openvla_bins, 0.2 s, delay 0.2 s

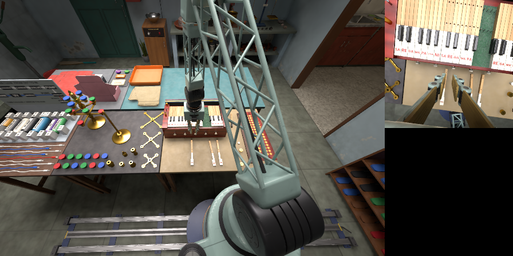R 9 15 1013, 0 58 82, 100 -2 2, 22. Base. Camera 1000, 0 -59 -81

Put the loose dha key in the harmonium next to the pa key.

126 153 150 128 128 128 32 128 128 128
